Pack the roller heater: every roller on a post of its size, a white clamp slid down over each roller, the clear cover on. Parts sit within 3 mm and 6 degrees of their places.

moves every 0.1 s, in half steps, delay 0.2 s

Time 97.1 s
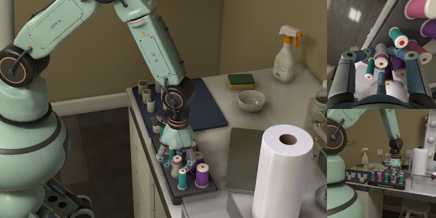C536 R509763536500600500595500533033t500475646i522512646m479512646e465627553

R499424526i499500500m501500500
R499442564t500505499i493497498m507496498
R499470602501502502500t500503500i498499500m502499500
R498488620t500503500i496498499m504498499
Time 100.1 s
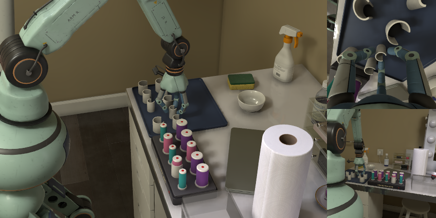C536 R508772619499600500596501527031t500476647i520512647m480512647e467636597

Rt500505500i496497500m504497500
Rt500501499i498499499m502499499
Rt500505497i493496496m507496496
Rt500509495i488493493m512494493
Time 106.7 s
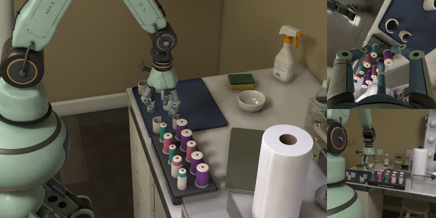C536 R498748589500600499595500530052t500466647i529517647m471517647e448614577

R492562533503498501500
R497542511
R499520503
hold
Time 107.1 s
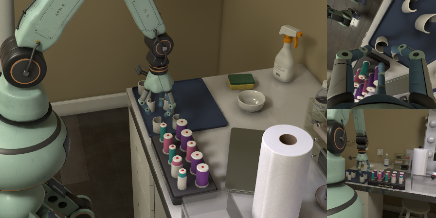C536 R495761601500600500595500531052t500466647i529517647m471517647e456620585

hold
hold
R500500500
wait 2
R500516500
R500532500
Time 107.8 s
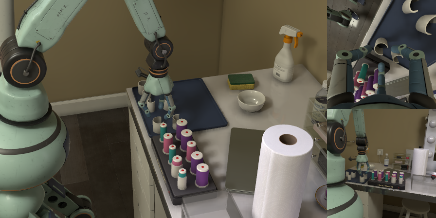C536 R495762601500600500595500531052t500466647i529517647m471517647e457622586

R503544501
R501546502t500505500i496498500m504498500
R500536500
R500520500t500505500i496498500m504498500
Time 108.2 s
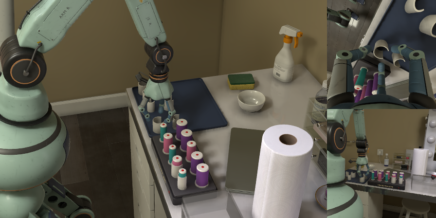C536 R495768601500600500595500532052t500466647i529517647m471517647e462626587

R500508500t500505500i496498500m504497500
Rt500505500i496498500m504497500
Rt500505500i496498500m504497500
Rt500499500i499499500m501500500
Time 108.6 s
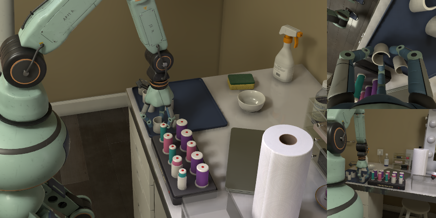C536 R495773601500600500595500532041t500472647i525515647m475514647e465630588

Rt500504499i495497498m506497498
Rt500508496i490494495m511494495
Rt500512495i486492493m514492493
hold
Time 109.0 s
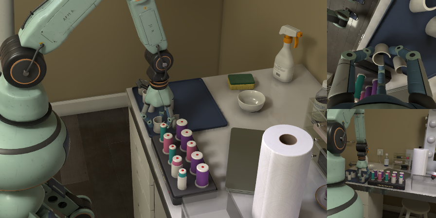C536 R495773601500600500595500532037t500474647i523513647m477513647e465630589

R500498500t500509497i489494496m511493495
R500484500t500507498i491495497m509494497
R500464500
R500434500
R502408496
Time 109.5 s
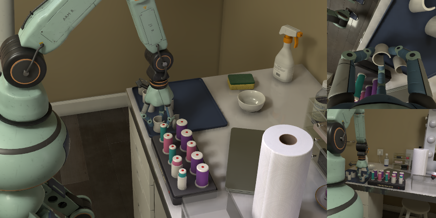C536 R495772601500600500595500531035t500475646i523513646m478513646e464629588

R510400478500492500500
R520410455498482501500t500509497i489494496m511493495
R535436427498468501500t500510496i488493495m513493494
R548466405500456500500t500511496i487493495m513492494
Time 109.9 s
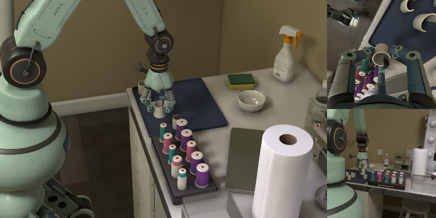C536 R496754599501600500594499534036t500475646i523513646m477513646e452618583

R552484393501450502500
R553492391498448501500
R552496389497448499500
R552498389499448498500
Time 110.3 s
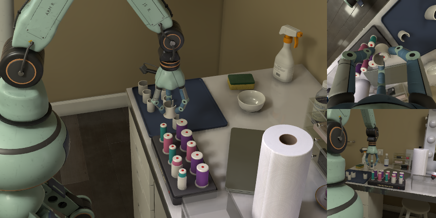C536 R505744580500600501580500560035t500475646i522513646m478513646e450614574

R552500389500448500500
R552502393498448501500
R544504410497456499500
R532508434499466498500
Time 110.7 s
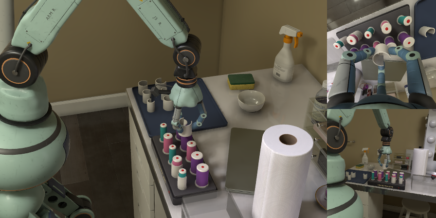C536 R516743556500600501551499586035t500475646i522513646m478513646e456619564

R518508464499480498500
R506506487
R502504499
hold
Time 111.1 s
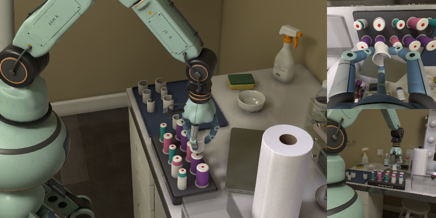C536 R524745541500600501528499596035t500475646i522513646m478513646e461624557

hold
hold
hold
R499506498
R498514497
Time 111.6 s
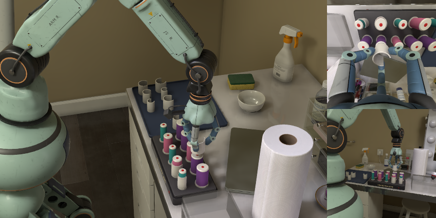C536 R524745541500600500527500596035t500475646i522513646m478513646e462624557

R499522498
R500530500
R500540500500498500500
R500546500
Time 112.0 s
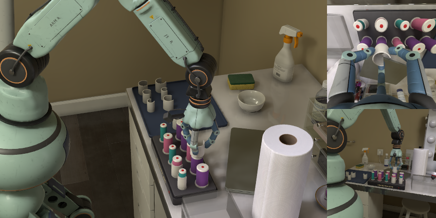C536 R524749540500600500527500596035t500475646i522513646m478513646e463625557

R500546500i488492495
R500542500
R500536500
R500530500
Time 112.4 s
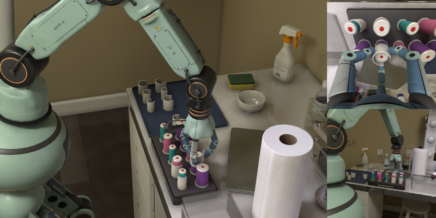C536 R524758540500600500527500596035t500475646i522513646m478513646e468630556

R500518500
R500510500
hold
hold
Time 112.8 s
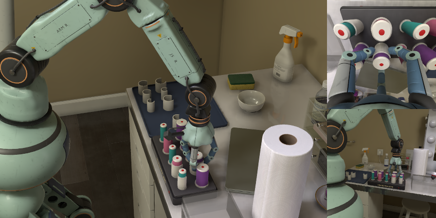C536 R524764540500600500527500596035t500475646i522513646m478513646e471633555

hold
Rt500506498i494496498m507496498
R500498500t500501500i499500500m501500500
R500496500t500498500i502501500m498501500
R500492500t500496500i503502500m496502500
R500480500
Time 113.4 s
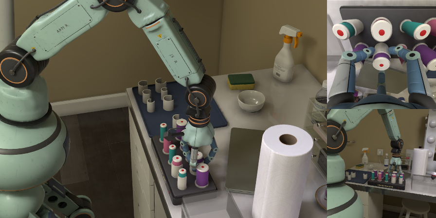C536 R524764540500600500527500596036t500474647i523513647m477513647e471634555

R498462501t500499500i500500499m500499500
R497432507t500499500i501500500m499500500
R493412519t500499500
R479430557500492500500m499501500
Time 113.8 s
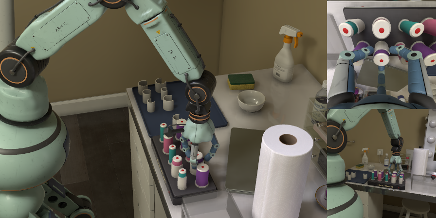C536 R524759540500600500527500596043t500471647i526515646m474515647e469631556

R464462595500484500500t500499500i501501500
R458484612501480502500
R457490618501480502500
R457494618501480502500
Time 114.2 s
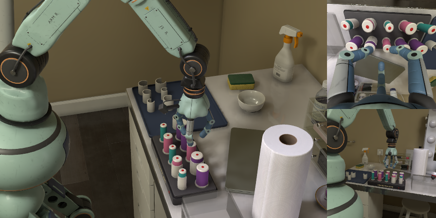C536 R519745552501600500521500598044t500470647i526515646m474515647e459620563

R457496618500478500500
R455498619501478502500
R455500619501478502500
R457500618503478501500
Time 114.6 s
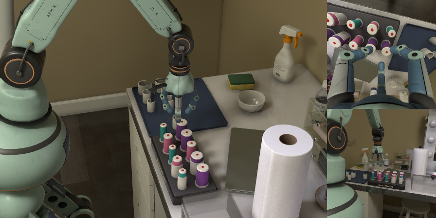C536 R510744578500600499506501600045t500470647i527515646m474515647e452616573

R457500618503478501500
R456502616501480502500
R456504616501480502500
R458512615503478501500
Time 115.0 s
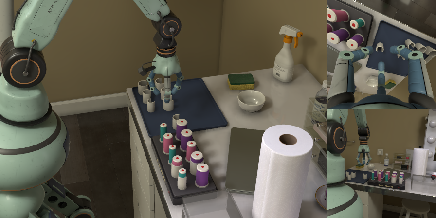C536 R500743604500600499489501599045t500470647i527515646m474515647e447614583

R459522614503478501500
R462540607501480502500
R465560596500480500500
R476568564502482499500
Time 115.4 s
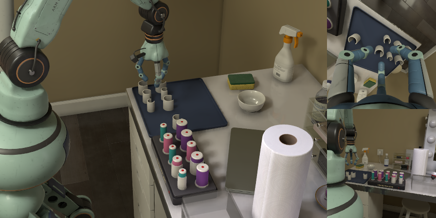C536 R490746629500600499473501596045t500470647i527515646m474515647e446617594

R488566533503486501500
R496544512503492501500
R499520503
hold
